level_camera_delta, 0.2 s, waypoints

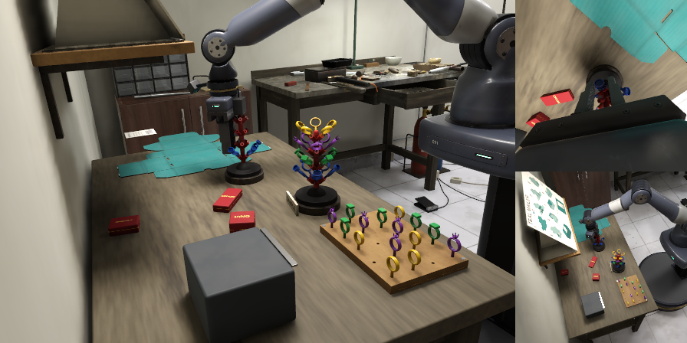R -82 273 874, 1 100 0, 25 0 97, 27. Base. Camera 1151, -2 36 93, 100 6 0

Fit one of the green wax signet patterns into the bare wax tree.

R495487501
